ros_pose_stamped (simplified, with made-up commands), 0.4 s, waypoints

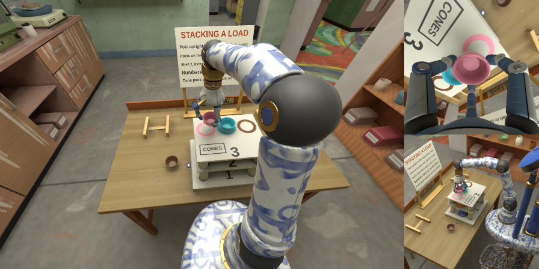R 488 60 299, 1 -1 -100, 96 26 0, 60, tips 0 -38 146, 33 19 146, -33 19 146. Base. Head -6 49. Camera 18 144 738, 66 -7 -75, -10 -99 0
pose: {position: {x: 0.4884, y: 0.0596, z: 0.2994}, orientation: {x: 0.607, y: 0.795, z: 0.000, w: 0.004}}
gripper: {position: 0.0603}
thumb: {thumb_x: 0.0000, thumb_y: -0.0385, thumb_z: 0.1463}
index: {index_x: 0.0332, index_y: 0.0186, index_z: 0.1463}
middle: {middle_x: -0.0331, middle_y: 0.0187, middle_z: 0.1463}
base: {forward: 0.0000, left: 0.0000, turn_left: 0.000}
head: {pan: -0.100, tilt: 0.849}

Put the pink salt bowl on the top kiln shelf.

pose: {position: {x: 0.4924, y: 0.0776, z: 0.2595}, orientation: {x: 0.607, y: 0.795, z: 0.003, w: 0.006}}
gripper: {position: 0.0466}
thumb: {thumb_x: 0.0000, thumb_y: -0.0266, thumb_z: 0.1429}
index: {index_x: 0.0172, index_y: 0.0096, index_z: 0.1410}
middle: {middle_x: -0.0163, middle_y: 0.0096, middle_z: 0.1410}
base: {forward: 0.0003, left: -0.0004, turn_left: 0.000}
head: {pan: -0.093, tilt: 0.849}
